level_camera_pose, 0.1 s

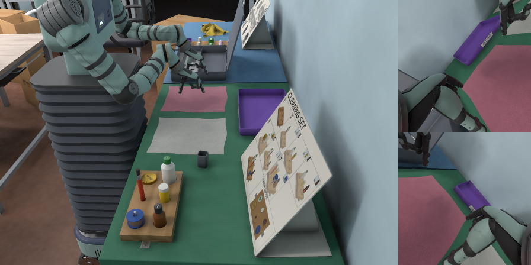R -59 676 1367, -1 100 0, 100 1 0, 61, tips 12 -10 103, 13 89 104, 5 37 64. L -39 674 1563, -1 100 0, -98 -1 20, 60, tips 13 10 103, 13 -88 104, 5 -37 63. Base. Camera 763, -2 54 84, 100 4 0
R485669592499600500600501500061t500500500i500500500m500500500 L490668641499600500402499520060t500500500i500500500m500500500 B500500500

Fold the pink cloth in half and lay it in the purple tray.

Rm500499498 L490668641499600500402499520061t500501500i500501500m500501500
